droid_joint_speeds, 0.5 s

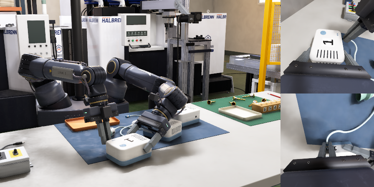R joints 1 74 53 47 -74 72 18, 697 -20 48, 29 11 -95, -36 93 -1, 9. L joints 22 90 91 38 -62 65 117, 743 72 42, 30 -77 -56, -93 -36 1, 100. Torso joints 481. Camera 1726 -245 466, -92 31 -24, 32 95 0

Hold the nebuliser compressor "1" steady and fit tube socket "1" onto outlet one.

[-0.04, 0.04, -0.01, -0.11, 0.00, -0.01, -0.05, 1.00, -0.02, 0.01, 0.01, -0.04, 0.03, 0.05, -0.06, 0.18, 0.000]
